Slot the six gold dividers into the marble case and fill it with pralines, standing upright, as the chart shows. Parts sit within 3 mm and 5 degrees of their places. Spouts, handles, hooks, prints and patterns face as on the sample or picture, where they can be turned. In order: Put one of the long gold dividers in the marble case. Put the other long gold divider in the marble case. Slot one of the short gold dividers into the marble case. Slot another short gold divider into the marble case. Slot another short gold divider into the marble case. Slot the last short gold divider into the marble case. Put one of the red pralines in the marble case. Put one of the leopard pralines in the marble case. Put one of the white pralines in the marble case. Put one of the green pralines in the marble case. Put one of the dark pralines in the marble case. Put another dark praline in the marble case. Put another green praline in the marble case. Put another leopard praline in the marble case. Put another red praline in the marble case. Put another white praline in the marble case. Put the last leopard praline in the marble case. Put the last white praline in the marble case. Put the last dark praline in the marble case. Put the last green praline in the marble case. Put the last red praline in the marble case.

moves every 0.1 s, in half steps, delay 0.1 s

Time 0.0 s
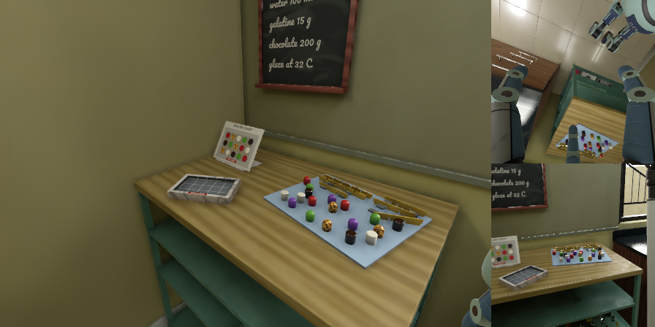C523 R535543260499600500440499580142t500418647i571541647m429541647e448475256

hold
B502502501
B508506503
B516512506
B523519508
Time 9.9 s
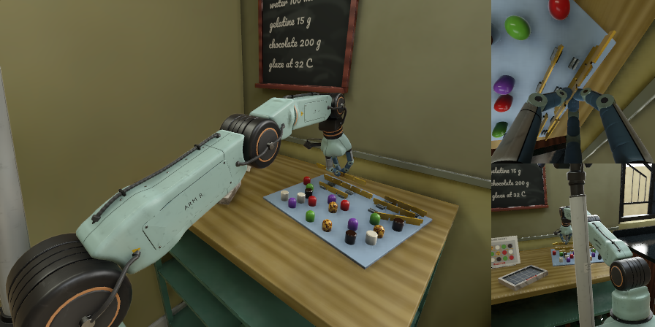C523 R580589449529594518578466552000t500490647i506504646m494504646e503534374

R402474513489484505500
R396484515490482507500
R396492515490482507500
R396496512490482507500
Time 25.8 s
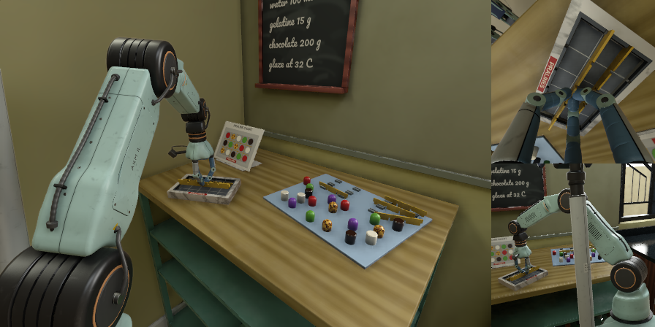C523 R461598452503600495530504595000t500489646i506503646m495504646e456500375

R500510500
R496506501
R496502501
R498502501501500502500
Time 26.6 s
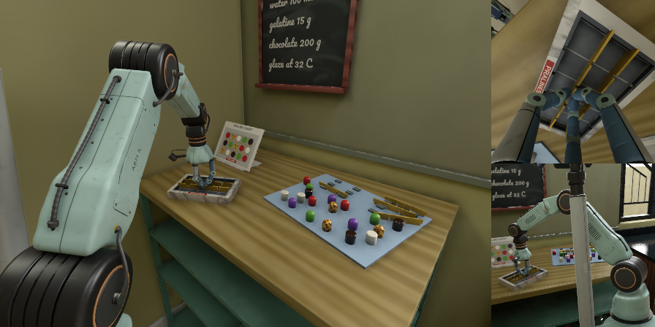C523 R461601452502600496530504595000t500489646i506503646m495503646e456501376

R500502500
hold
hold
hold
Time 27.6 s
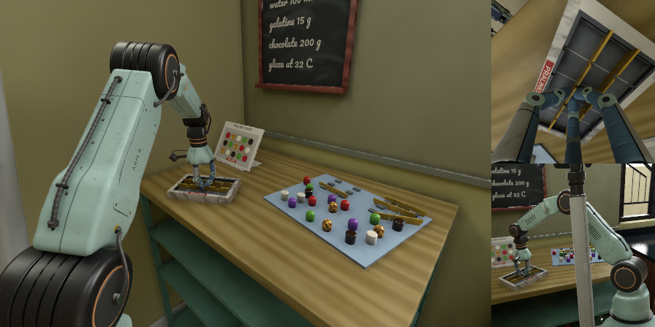C523 R461602452501600496530504595006t500486646i509505646m492505646e456501376

Rt500498500i505503501
hold
R500494500
R500486500t500501500m499500500
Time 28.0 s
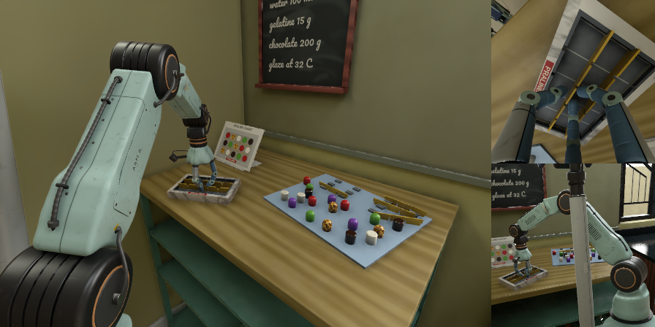C523 R461602452501600496530504595017t500482647i514508647m486508647e456501376

R502470499
R504448499
R523440498502504499500
R557444494502510496500
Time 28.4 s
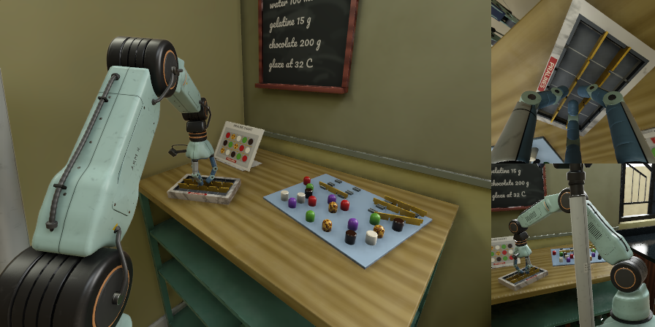C523 R462593452501600496530503595018t500483646i515508647m486509647e457498373

R586456491502516496500
R604470491504518495500
R605486489504518495500
R608494490504520495500
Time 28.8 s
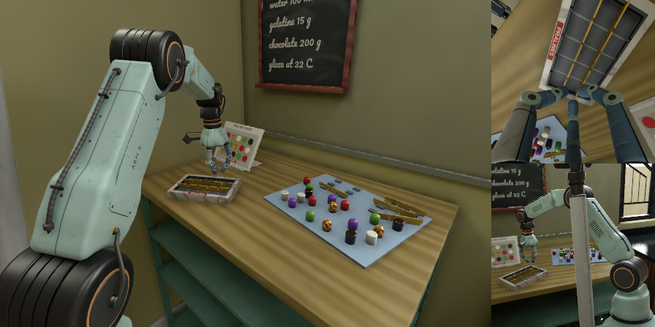C523 R478585451503600498539500592018t500483646i515508647m485509647e461496370

R606498491505520494500
R605498489505518494500
R608498490507518495500
R608500490507520495500
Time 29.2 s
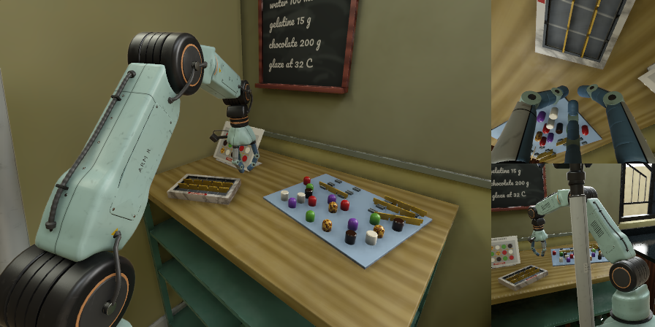C523 R501584449506600501552496585018t500483646i515508647m485509647e470498369

R608502490504520495500
R605500489504518495500
R606500491507518495500
R608500490507518495500
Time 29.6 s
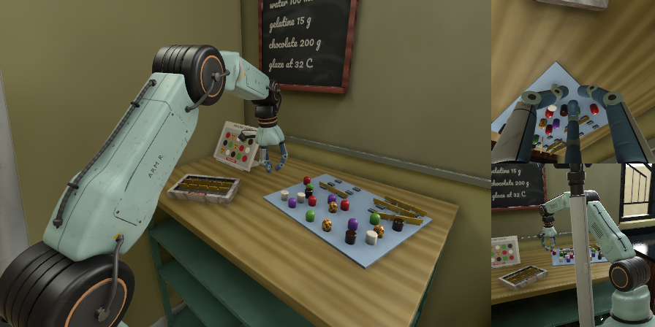C523 R528584447510599504565490575018t500483646i515508647m485509647e481505370

R608502490507518495500
R606502491507518495500
R606506491507520495500
R605512489507520495500
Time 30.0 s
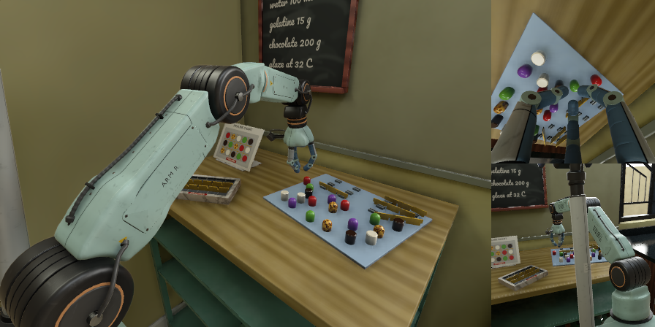C523 R549585445512599507574486566018t500483646i515508647m485509647e490513371

R598522490507518495500
R590534493507516495500
R568542496505510497500
R533540499503504498500
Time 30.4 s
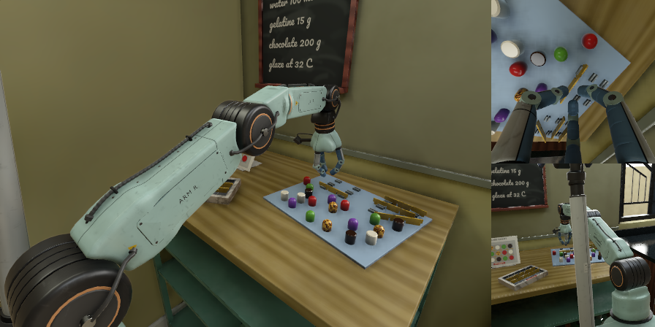C523 R573591443516598510582481554018t500483646i515508647m485509647e504536374

R512530499502502499500
R501516502
R500508503
hold
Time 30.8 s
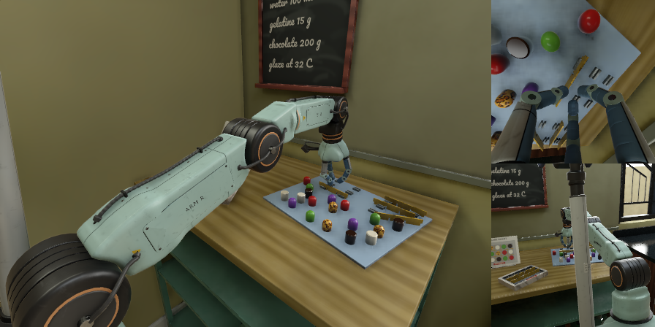C523 R575596443516598511583480553018t500483646i515508647m485509647e505538374

R500500500
hold
hold
hold
R500510500
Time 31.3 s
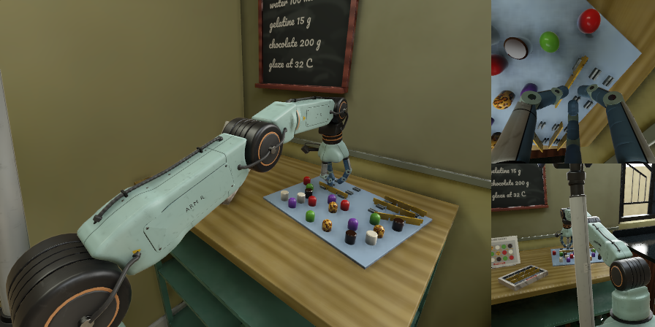C523 R575597443517598511583480553018t500483646i515508647m485509647e505538374

R500522500
R500528500
R500526500
R500518500
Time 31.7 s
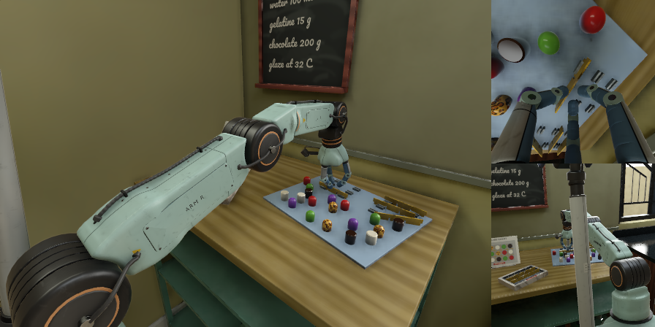C523 R575601443517598511583480553018t500483646i515508647m485509647e505538374

R500510500
hold
hold
hold
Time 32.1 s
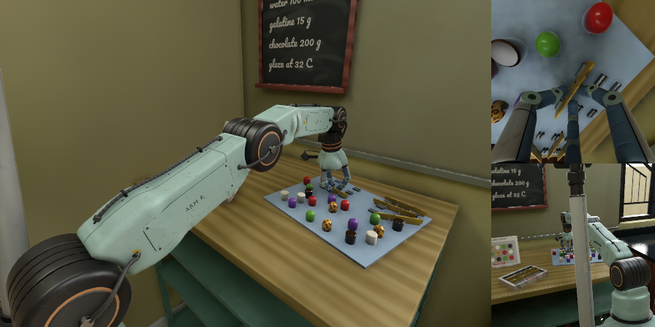C523 R575603443517598511583480553018t500483646i515508647m485509647e505538374

Rt500505500i495498500m505497500
hold
Rt500505500i495497500m505497500
Rt500505500i495497500m505497500
Rt500505500i495497500m505497500
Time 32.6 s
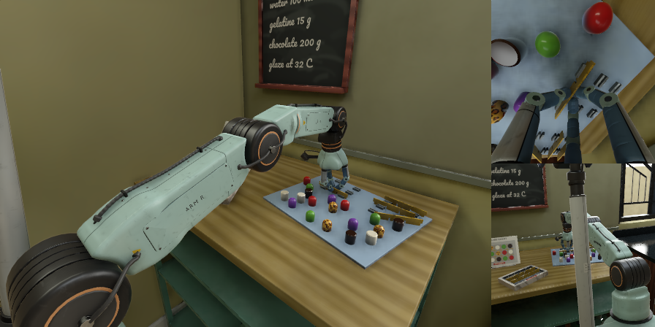C523 R575603443517598511583480553007t500488647i510506647m490506647e505538374

Rt500500499i495497499m506497499
Rt500503499i497497498m504497498
Rt500507496i492495494m508494494
Rt500512494i488492491m512492491
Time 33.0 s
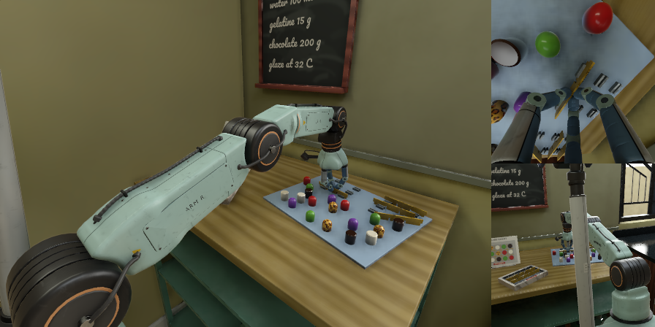C523 R575603443517598511583480553003t500489647i507505647m493505647e505538374

Rt500513494i486492491m513491491
R501494502t500512494m513492491
R501482502
R500464500
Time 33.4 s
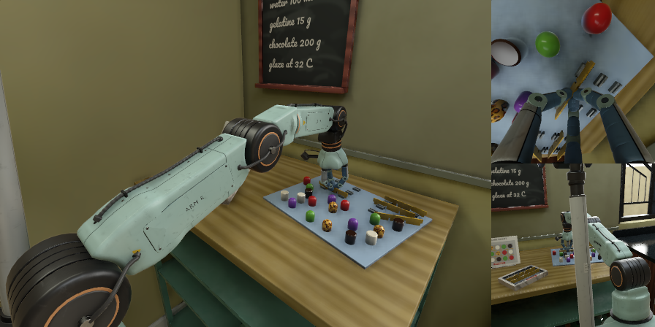C523 R575602443517598511583480553000t500490647i506504646m494504646e505538374

R499446498
R481434501500504500500
R449432507500510503500
R419442510501514504500
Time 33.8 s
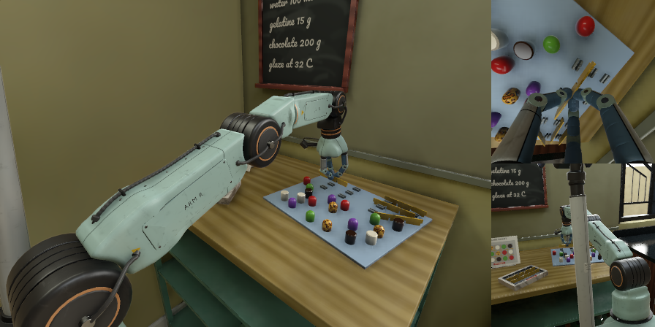C523 R571588444516598510585481550000t500490647i506504646m494504646e501531374

R402462513502518506500
R393478514500520507500
R393490514500520507500
R391496516500520507500
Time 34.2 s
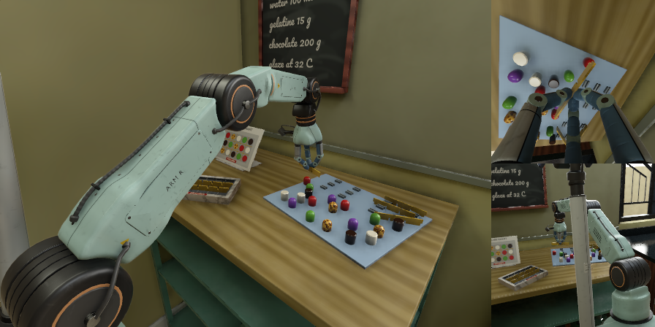C523 R551583447514599509591484539000t500490647i506504646m494504646e492515371

R393498514500520507500
R394498516500520507500
R394500516499520508500
R391500516499520508500
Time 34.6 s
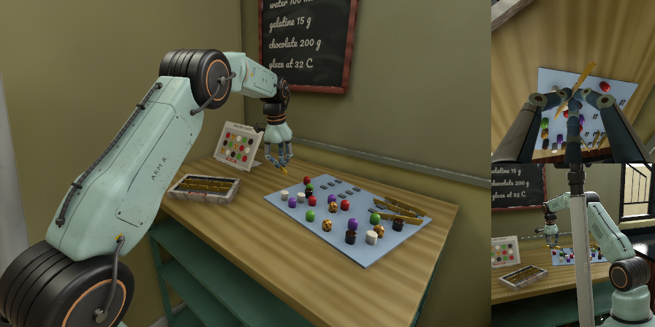C523 R527582449511599507596488524000t500490647i506504646m494504646e480505370

R391500516500522507500
R394500516499520506500
R393502514497520507500
R391500516497520507500
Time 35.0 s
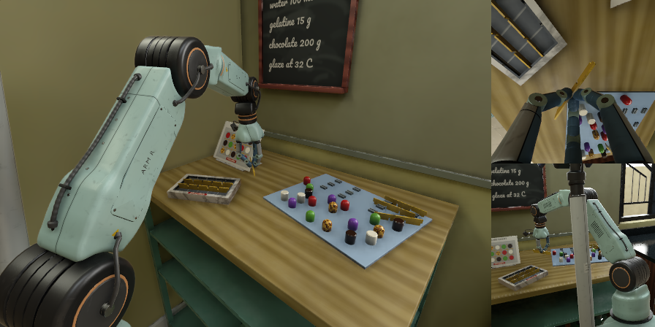C523 R500582453507600504600493507000t500490647i506504646m494504646e469499370

R391500516499520506500
R389500517500522507500
R391502516500522507500
R394506516497520507500
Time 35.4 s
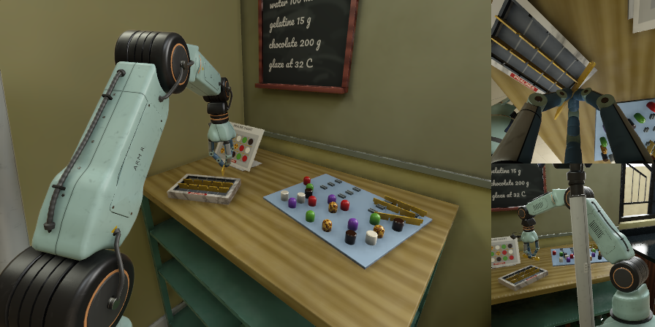C523 R479582456504600503600496492000t500490647i506504646m494504646e462497370

R394512516497520507500
R397522517499520506500
R407534514498516504500
R433540508498512504500
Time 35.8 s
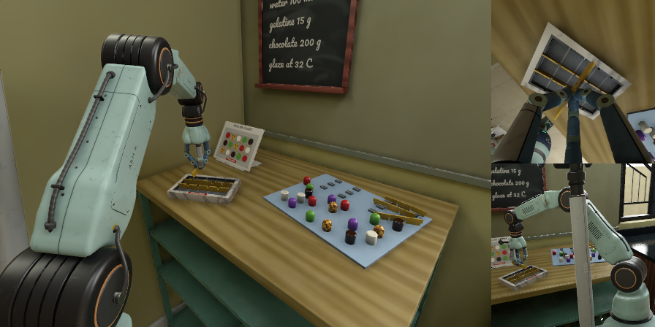C523 R456586458501600501598499478000t500490647i506504646m494504646e455498374

R463542507
R488532501500502503500
R498518501
R500508500
